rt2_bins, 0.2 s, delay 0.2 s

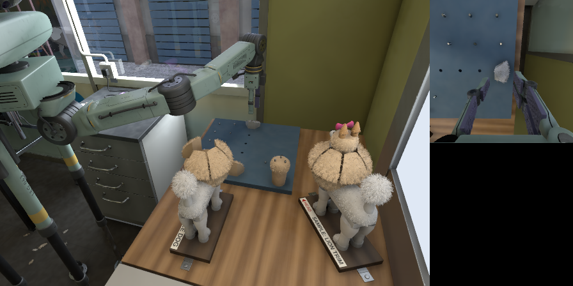R 849 220 114, -1 0 -100, 37 93 -1, 47. Base. Camera 664 -747 631, 2 82 -57, 100 -7 -7

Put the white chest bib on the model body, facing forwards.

0 128 127 116 128 126 127 156 128 128 128
